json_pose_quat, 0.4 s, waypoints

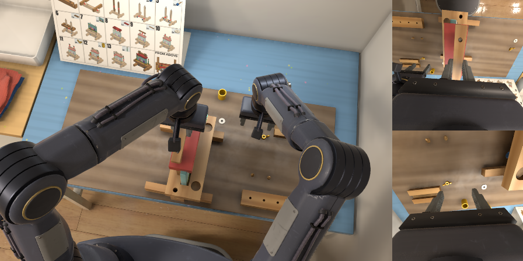R 543 -179 118, 0 1 -100, 2 100 1, 68. L 423 7 297, 0 1 -100, 3 100 1, 21. Base. Camera 110 -91 1166, 34 7 -94, 18 -98 -1
{"right": {"position": [0.543, -0.179, 0.118], "rotation": [0.001, -0.010, -1.000, -0.007], "gripper": 0.068}, "left": {"position": [0.423, 0.007, 0.297], "rotation": [0.002, -0.014, -1.000, -0.005], "gripper": 0.021}, "base": [0.000, 0.000, 0.000]}

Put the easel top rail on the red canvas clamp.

{"right": {"rotation": [0.002, -0.010, -1.000, -0.006]}, "left": {"position": [0.423, 0.008, 0.283], "gripper": 0.000}}
